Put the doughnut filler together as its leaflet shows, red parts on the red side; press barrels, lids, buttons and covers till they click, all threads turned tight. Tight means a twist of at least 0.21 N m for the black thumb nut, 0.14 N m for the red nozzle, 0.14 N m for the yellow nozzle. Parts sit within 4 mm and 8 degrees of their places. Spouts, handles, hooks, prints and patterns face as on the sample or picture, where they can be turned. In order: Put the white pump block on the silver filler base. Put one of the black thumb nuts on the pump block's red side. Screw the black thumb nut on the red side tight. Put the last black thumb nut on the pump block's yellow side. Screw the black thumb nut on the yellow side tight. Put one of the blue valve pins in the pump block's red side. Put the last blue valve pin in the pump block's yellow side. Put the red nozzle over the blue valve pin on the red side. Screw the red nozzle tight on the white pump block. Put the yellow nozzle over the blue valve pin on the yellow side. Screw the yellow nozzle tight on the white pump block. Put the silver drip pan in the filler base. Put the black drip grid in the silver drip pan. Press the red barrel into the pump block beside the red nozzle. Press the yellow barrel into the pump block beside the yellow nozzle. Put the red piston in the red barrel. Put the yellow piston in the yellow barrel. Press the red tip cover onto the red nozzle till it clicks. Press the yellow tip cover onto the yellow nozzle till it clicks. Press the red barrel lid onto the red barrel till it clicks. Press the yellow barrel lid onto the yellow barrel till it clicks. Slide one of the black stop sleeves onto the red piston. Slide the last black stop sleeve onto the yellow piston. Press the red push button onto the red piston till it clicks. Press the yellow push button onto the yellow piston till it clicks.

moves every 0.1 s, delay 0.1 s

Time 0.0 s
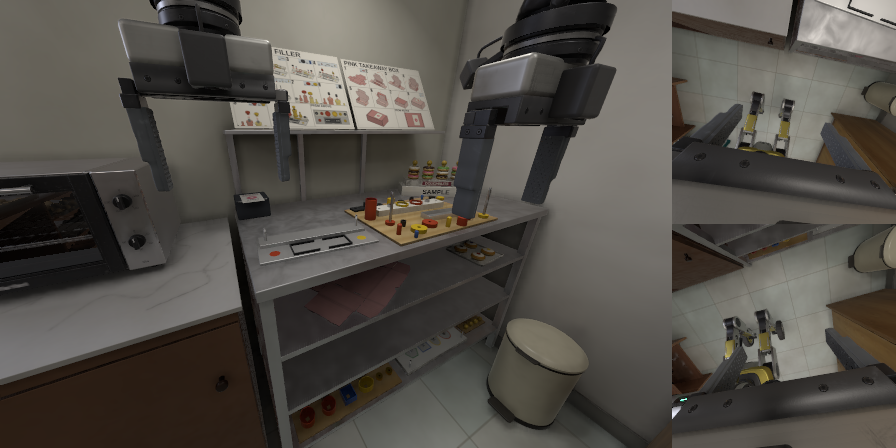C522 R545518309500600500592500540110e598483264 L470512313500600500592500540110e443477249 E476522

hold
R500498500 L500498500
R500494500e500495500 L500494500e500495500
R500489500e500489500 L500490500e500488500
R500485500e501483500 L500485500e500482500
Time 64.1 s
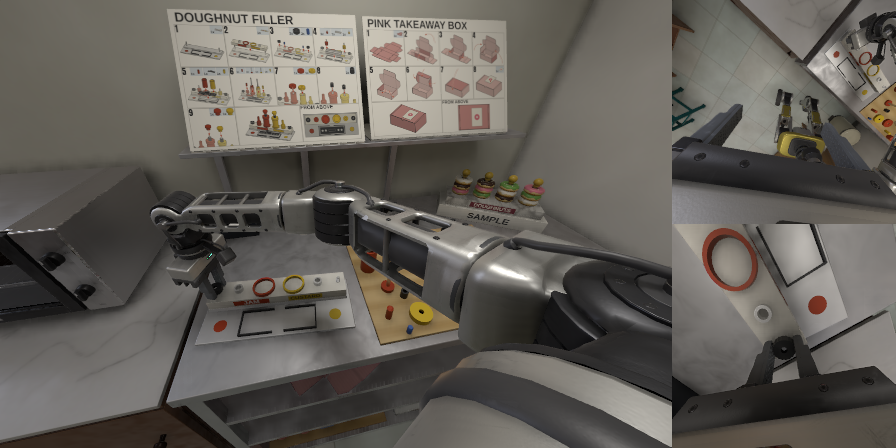C536 R430608334500600500463500407027e501549325 L416506256500600500580500561110e405476189 E462536

R499500501500555501500
R499500501500555501500
R499500501500555501500e500506499
R499500501500555501500
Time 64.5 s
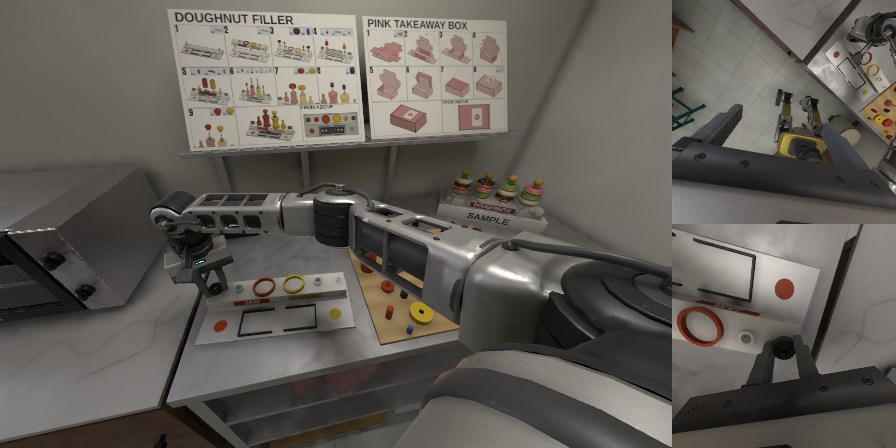C536 R430608333500600500407500464027e501550324 L416506256500600500580500561110e405476189 E462536

R499500502500555501500
R499500502500555501500
R499500502500555501500
R500500502500554501500
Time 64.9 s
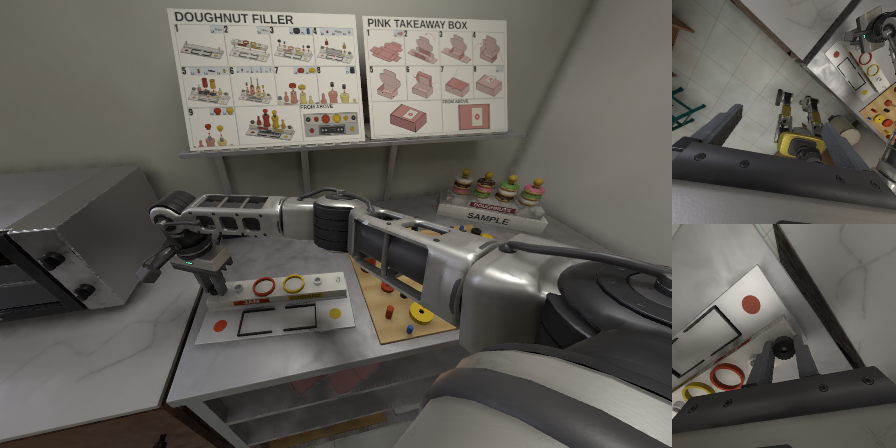C536 R430608333500600500410500544027e501552324 L416506256500600500580500561110e405476189 E462536

R500500502500552501500
R500500501501542501500
R500500501501530500510
R500500501500516500507
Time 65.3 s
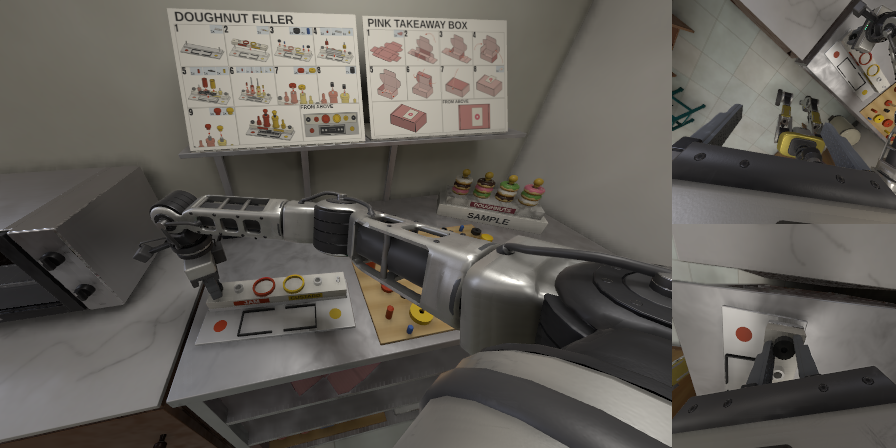C536 R430608333500600500459500591027e501553323 L416506256500600500580500561110e405476189 E462536

hold
hold
hold
hold
R500500500501481500500
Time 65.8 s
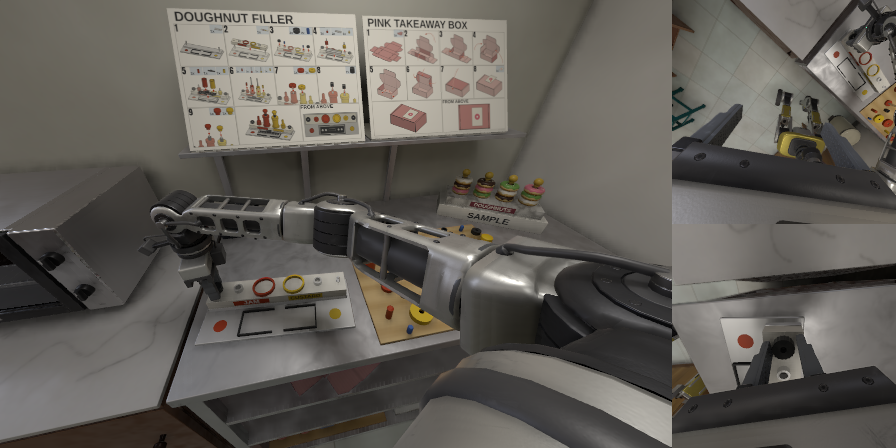C536 R430608334500600500467500594034e501553323 L416506256500600500580500561110e405476189 E462536

R500500500500461500500
R500500500500450500500
R500500501500447500500
R500500500500446500500
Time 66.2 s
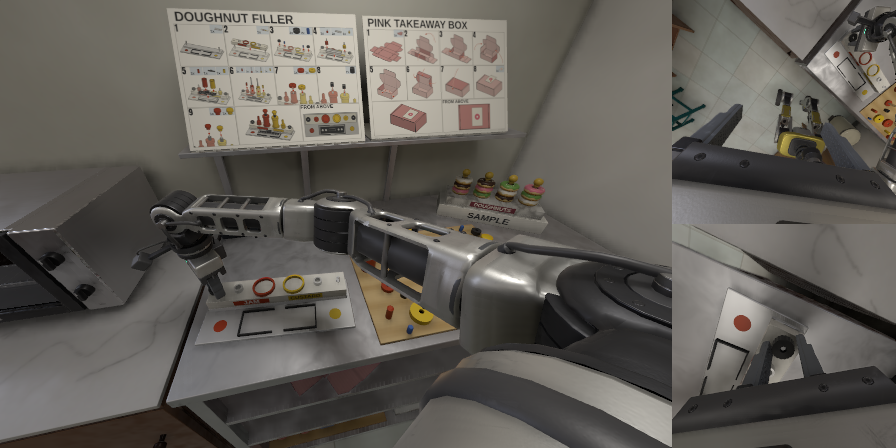C536 R430608334500600500415500552034e501552324 L416506256500600500580500561110e405476189 E462536

R500500500500446500500
R500500500500445500500
R500500500500445500500
R500500500500446500500
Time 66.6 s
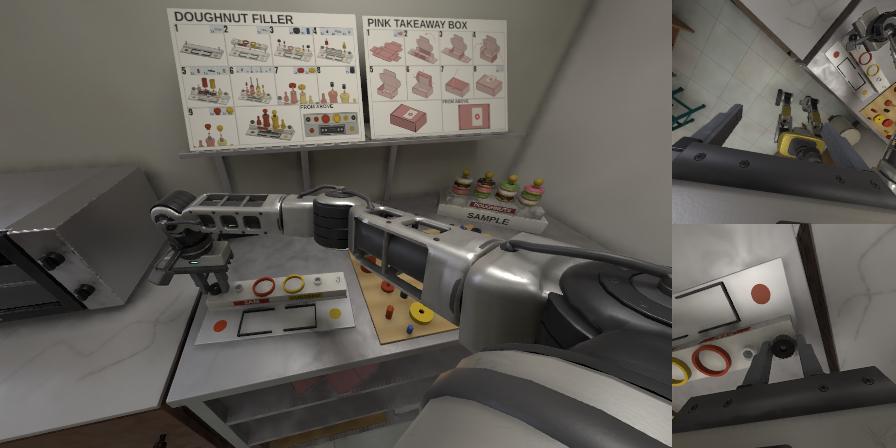C536 R430608334500600500404500473034e501550324 L416506256500600500580500561110e405476189 E462536

R500500500500446500500
R500500500500445500500
R500500500500445500500
R500500500500445500500
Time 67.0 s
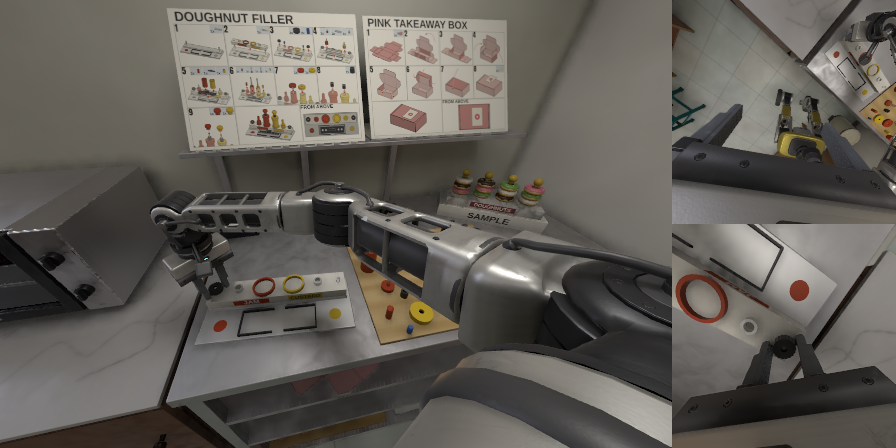C536 R430608334500600500454500411034e501548325 L416506256500600500580500561110e405476189 E462536

R500500500500446500500
R500500500500446500500
R500500500500445500500
R500500500500445500500
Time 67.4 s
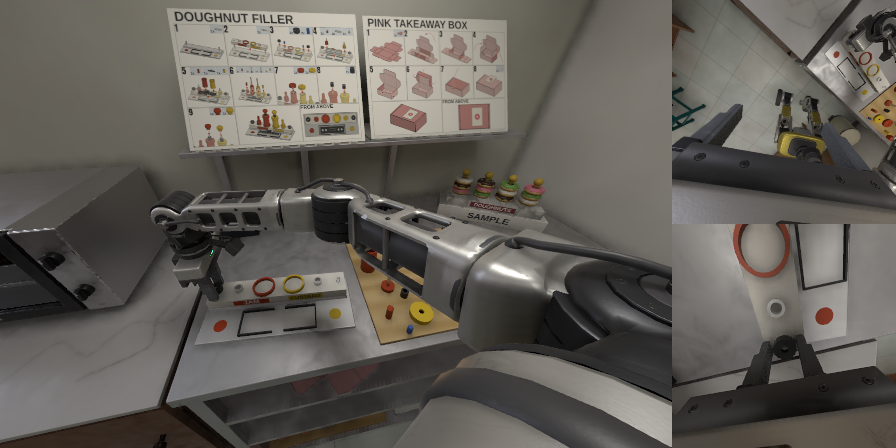C536 R430608334500600500534500406034e501547325 L416506256500600500580500561110e405476189 E462536

R500499500500446500500
R500500500500446500500
R500500500500445500500
R500500500500445500500
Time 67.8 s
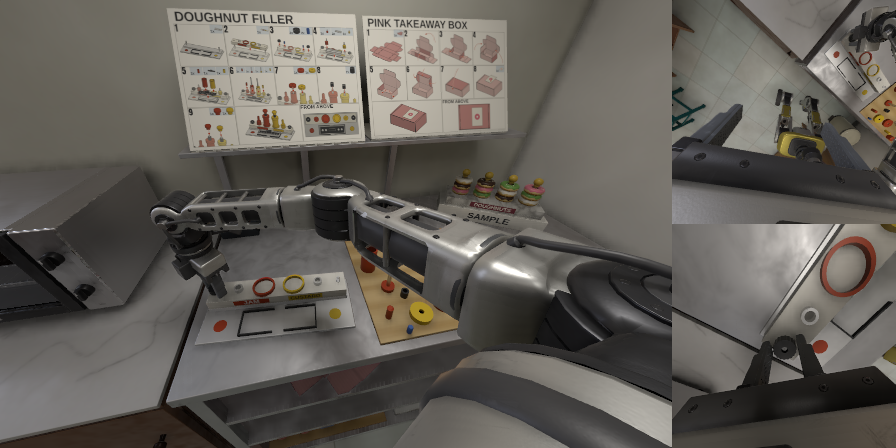C536 R430608334500600500592500462034e501546325 L416506256500600500580500561110e405476189 E462536

R500500500500446500500
R500500500500446500500
R500500500500445500500
R500500500500445500500
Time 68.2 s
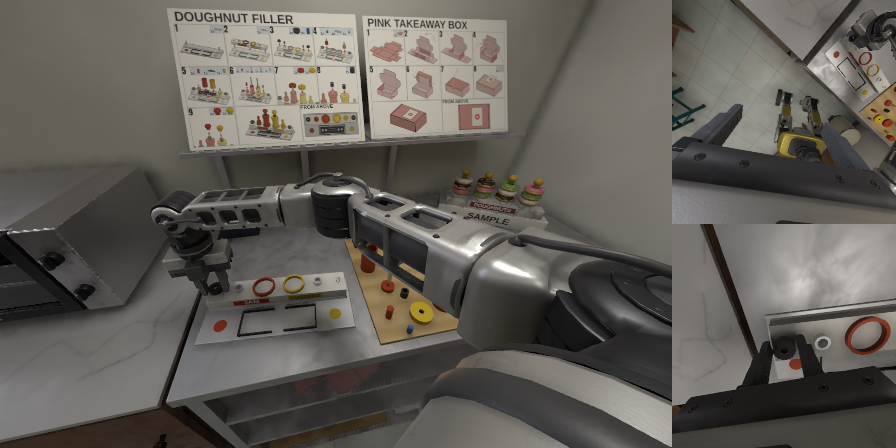C536 R430608334499600500591500542034e501545326 L416506256500600500580500561110e405476189 E462536

R500500500500448499500
R500500500500458499500
R500500500500471500500
R500500500500485500500
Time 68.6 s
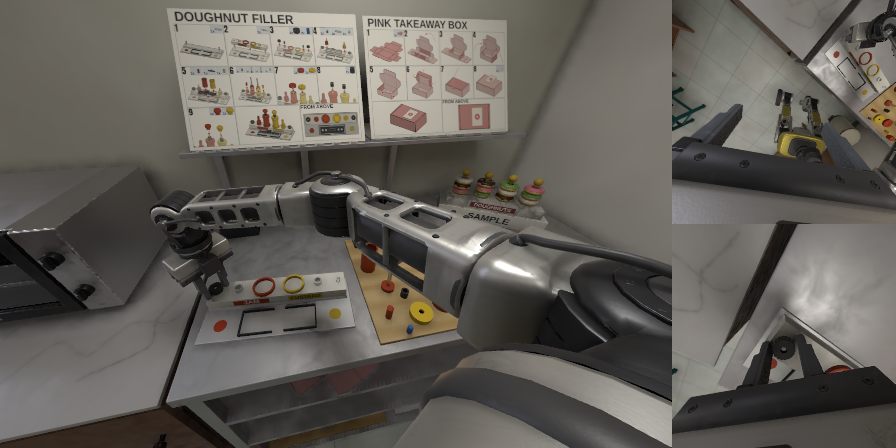C536 R430608334500600500549500587034e501544326 L416506256500600500580500561110e405476189 E462536

R500500500500495500500
hold
R500500500500500500466
hold
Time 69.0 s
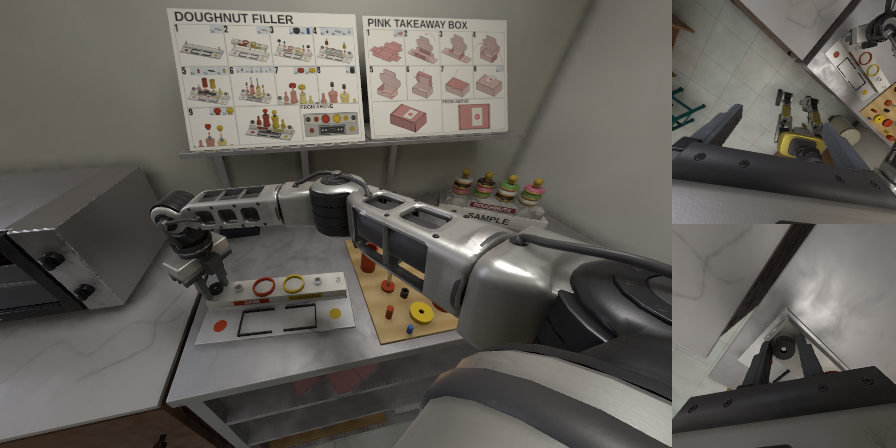C536 R430608334500600500545500590027e501544325 L416506256500600500580500561110e405476189 E462536

hold
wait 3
R500500500500519500500
R500500500500538500500
R500500500500548500500e500506499
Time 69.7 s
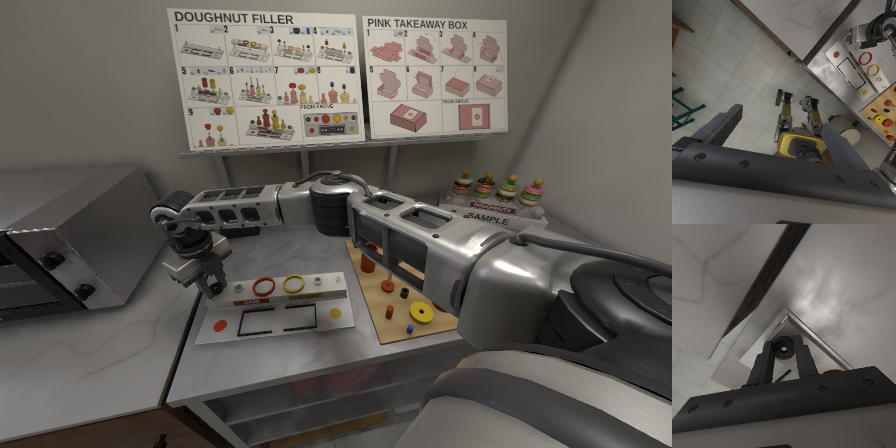C536 R430608334500600500561500579027e501544325 L416506256500600500580500561110e405476189 E462536

R500500500500551500500
R500500500500552500500
R500500500500552500500
R500500500500553500500
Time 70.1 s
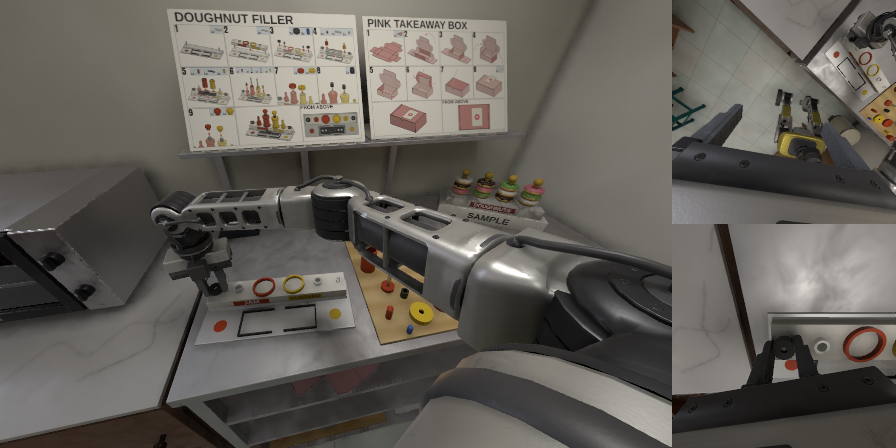C536 R430608334500600500599500515027e501546325 L416506256500600500580500561110e405476189 E462536

R500500500500553500500
R499500500500552500500
R499500500500552500500
R499500500500553500500
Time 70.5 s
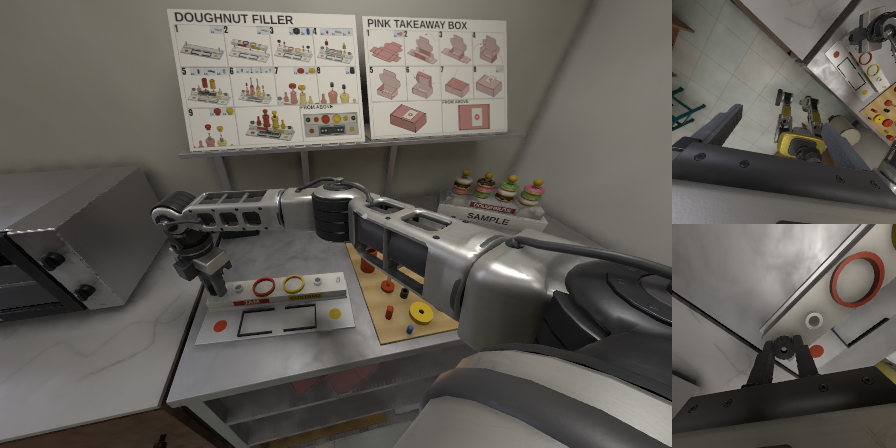C536 R430608334500600500580500440027e501547325 L416506256500600500580500561110e405476189 E462536

R499500500500553500500
R499500500500552500500
R499500500500552500500
R499500500500553500500
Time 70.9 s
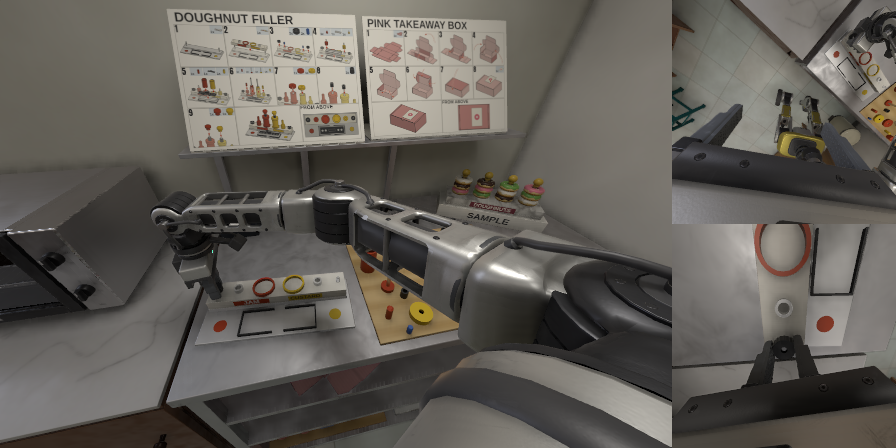C536 R430608334500600500513500401027e501548325 L416506256500600500580500561110e405476189 E462536

R499500501500553500500
R499500501500553500500
R499500501500553500500
R499500501500552501500
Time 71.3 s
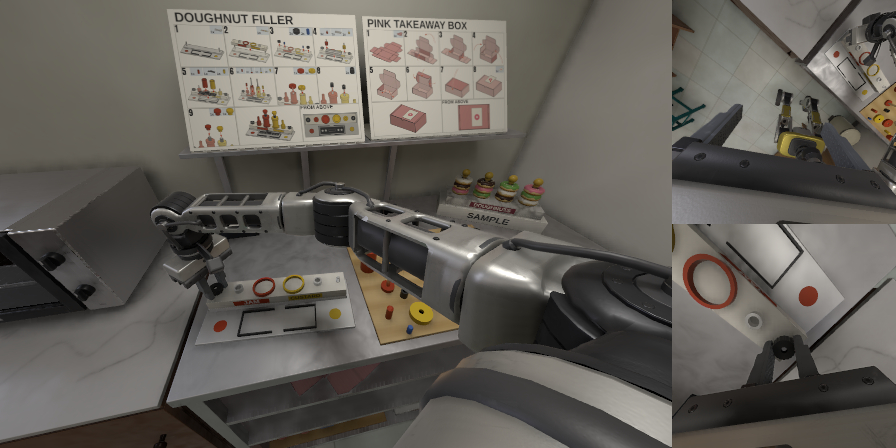C536 R430608334500600500438500421027e501549325 L416506256500600500580500561110e405476189 E462536

R499500501500552501500
R499500501500553500500
R499500501500553501500
R499500501500553501500
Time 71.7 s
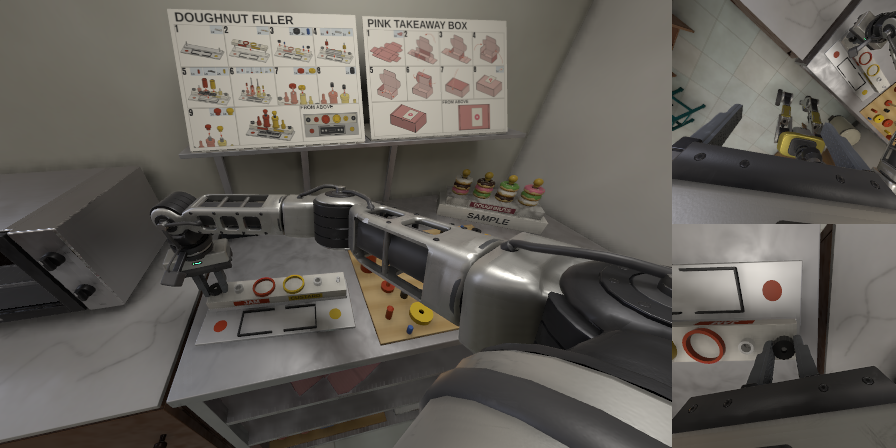C536 R430608334500600500401500488027e501551324 L416506256500600500580500561110e405476189 E462536

R500501501500551500500
R499501500499541500500
R499501500500529500500
R499501500500516500500
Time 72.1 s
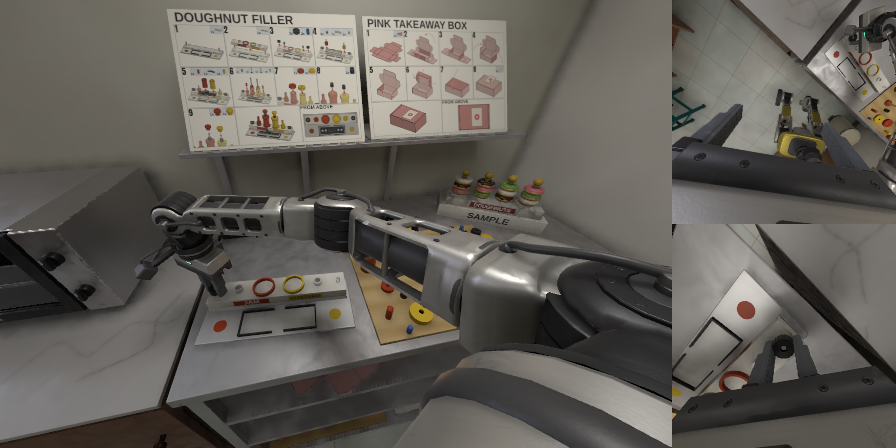C536 R430608334500600500414500551025e501552324 L416506256500600500580500561110e405476189 E462536

hold
hold
R499501500500503501513
hold
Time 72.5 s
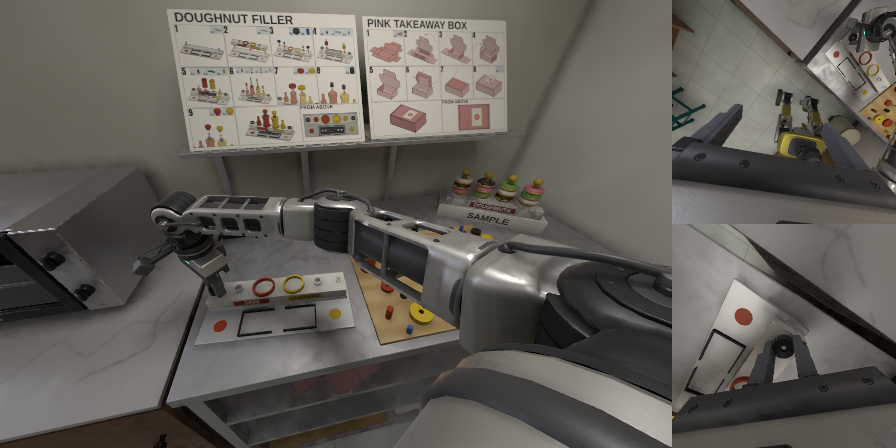C536 R430608334500600500418500558030e501552324 L416506256500600500580500561110e405476189 E462536

hold
hold
hold
hold
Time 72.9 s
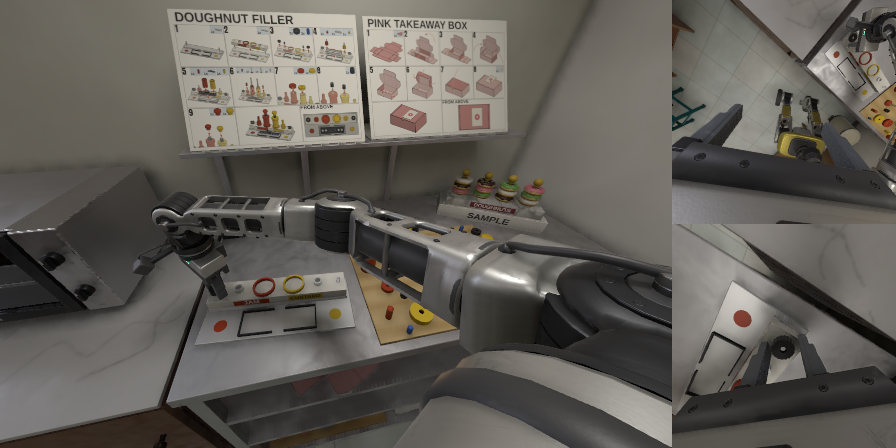C536 R430608334499600500420499559038e502552324 L416506256500600500580500561110e405476189 E462536

R501489500e500499501
R503477501500499499500
R512470504501498499500
R523469508502497499500
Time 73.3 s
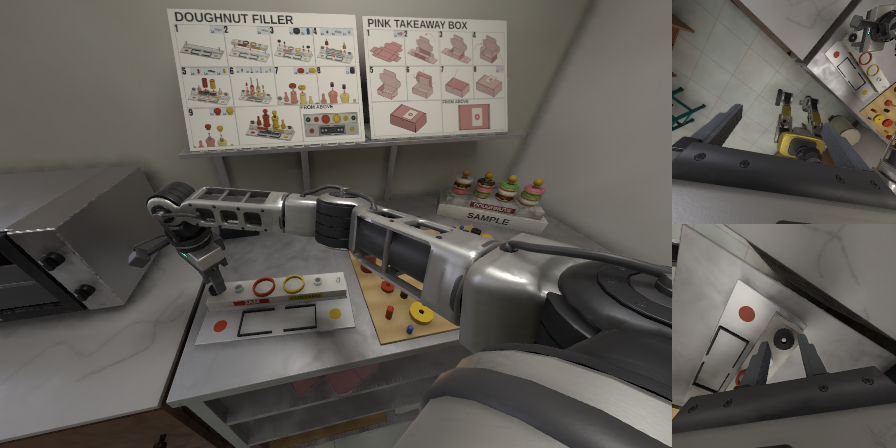C536 R432600335500600501419500558038e504549326 L416506256500600500580500561110e405476189 E462536

R533475512502496498500
R538483514502496498500
R541489515502497498500
R543493515502497498500
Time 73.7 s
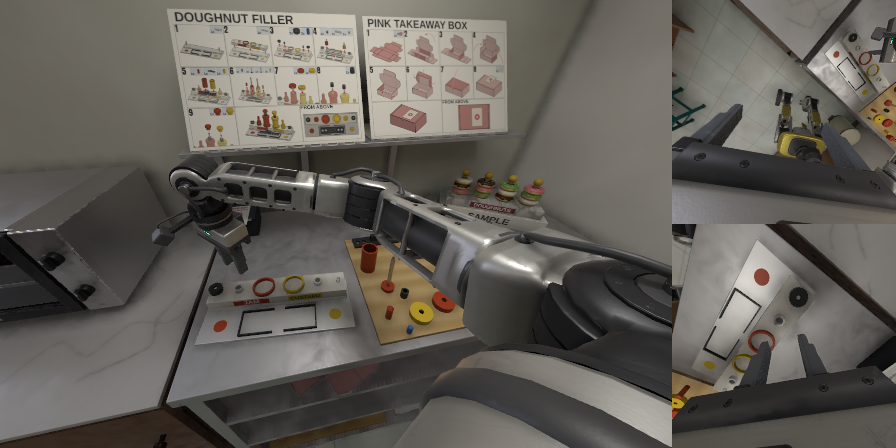C536 R448591340502600505416499554038e518547333 L416506256500600500580500561110e405476189 E462536

R544496515502497498500
R543498515502497498500
R543499515502496499500
R543501516502496499500
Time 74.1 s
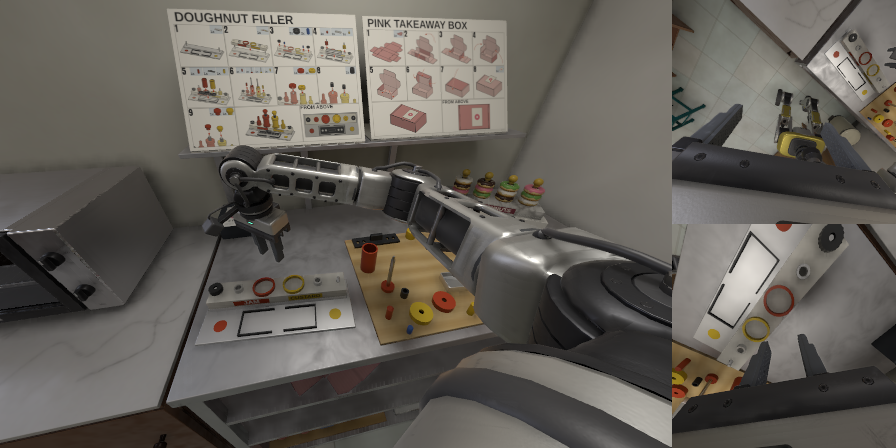C536 R467590347504600508413499549038e536546337 L416506256500600500580500561110e405476189 E462536

R545502516502497498500
R547503517502497498500
R549503518502497498500
R551503518502497498500
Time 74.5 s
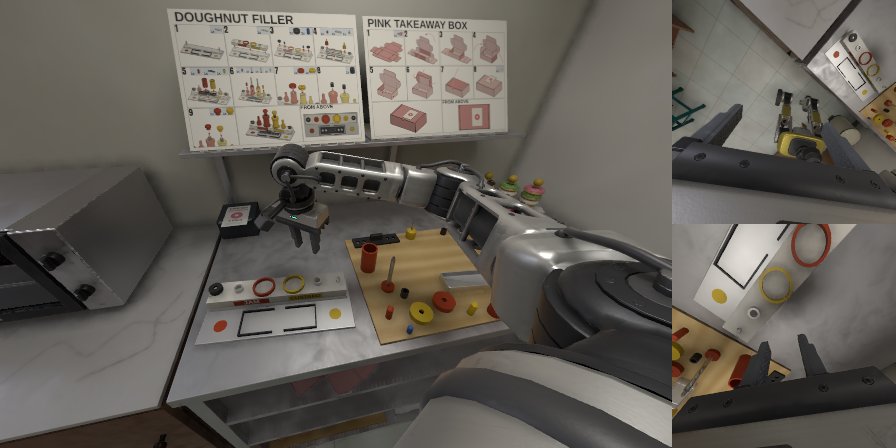C536 R488591354506599512411500545038e556545336 L416506256500600500580500561110e405476189 E462536

R551503518502496499500
R551503518503496499500
R551504518503497499500
R551503518502497499500
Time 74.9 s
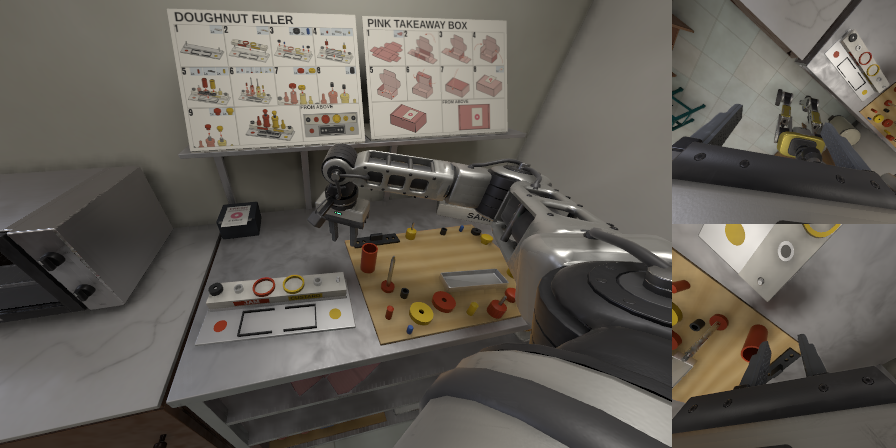C536 R511593362506598516408499540038e575542330 L416506256500600500580500561110e405476189 E462536

R551503518502497498500
R551503518503497498500
R551503519503497499500
R551503519503497499500
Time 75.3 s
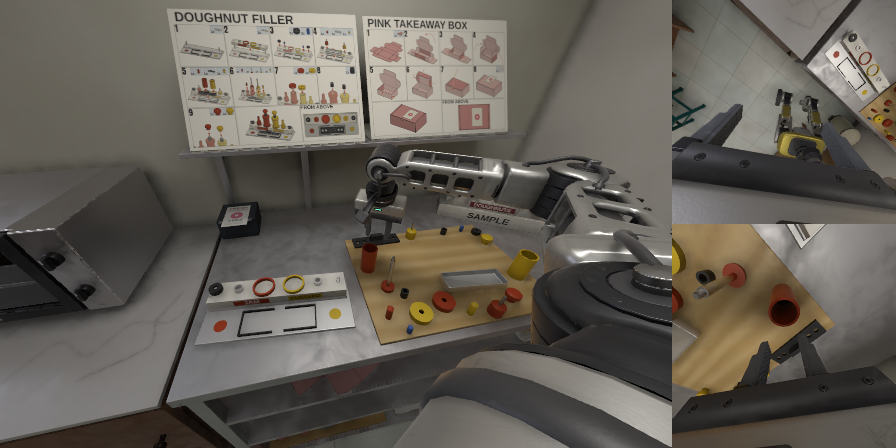C536 R533594370507598520406500535038e590538321 L416506256500600500580500561110e405476189 E462536

R551503518502496499500
R551504518502496499500
R551503518503497499500
R551503518503497499500
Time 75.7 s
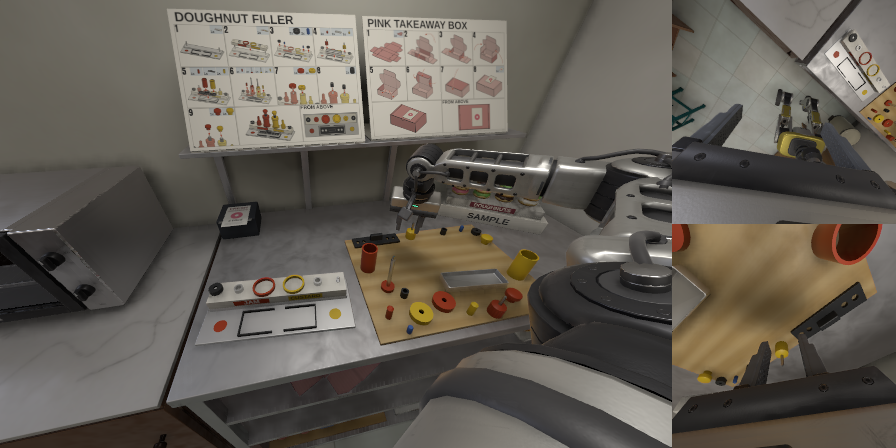C536 R556596378507597524405500530038e599532312 L416506256500600500580500561110e405476189 E462536

R550503518503497499500
R549503517503497499500
R548503517503496499500e508497490
R547503517502496499500
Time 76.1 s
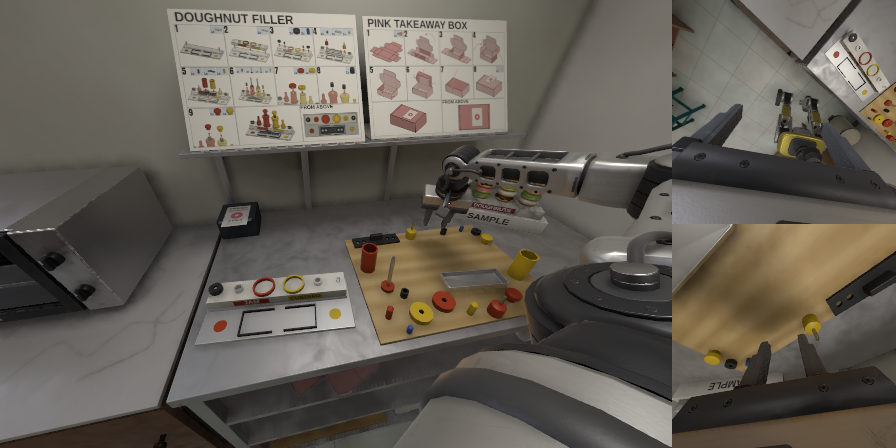C536 R578597386507596529403500525038e604529306 L416506256500600500580500561110e405476189 E462536

R546504517503497499500
R547505516503497499503
R546506516503496499500
R545507517503496499500
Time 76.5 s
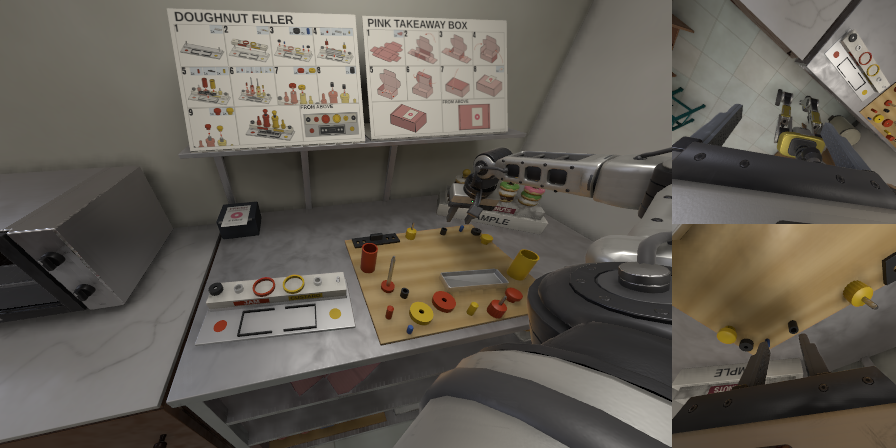C536 R598599393506594533402500520041e604529306 L416506256500600500580500561110e405476189 E462536

R545510517503497499500
R542513515503497499500
R532518511502497499500
R520522507502498500500
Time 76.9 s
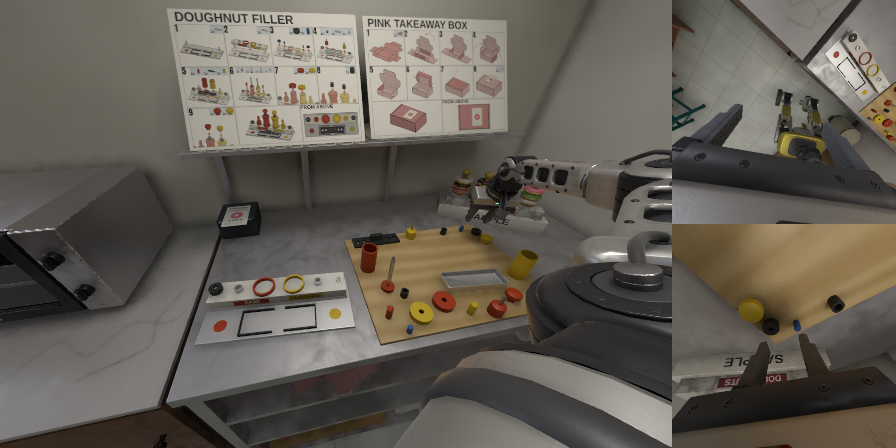C536 R616605399505593536401500515041e600533311 L416506256500600500580500561110e405476189 E462536

R509517504501499500500
R503508501
hold
hold
